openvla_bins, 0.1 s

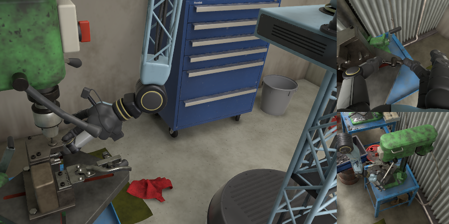R -285 86 804, -86 48 15, -4 -36 93, 54, tips 0 -39 176, 30 104 172, 0 38 178, -30 104 172. Camera 549, 7 -84 -54

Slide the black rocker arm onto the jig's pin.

132 125 122 133 118 123 66 128 128 128 128 128 128 128 128 128 128 128 128
